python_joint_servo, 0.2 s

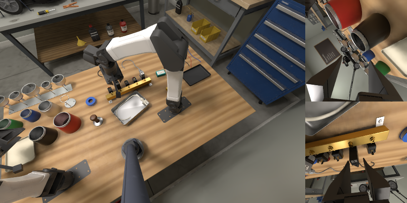R joints 38 8 108 45 108 42, 352 -103 890, 44 -5 -90, 12 99 0, 39. L joints -48 -12 133 47 27 -29, 302 356 931, 72 -53 -45, 13 74 -66, 75. Camera -107 -36 1446, 39 -26 -88, -56 -83 0
right.servo_j([0.665, 0.138, 1.888, 0.783, 1.887, 0.727])
right.gripper.move(0.039)
left.servo_j([-0.831, -0.202, 2.322, 0.816, 0.480, -0.501])
left.gripper.move(0.075)

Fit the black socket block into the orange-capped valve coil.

right.servo_j([0.659, 0.152, 1.911, 0.745, 1.884, 0.725])
right.gripper.move(0.036)
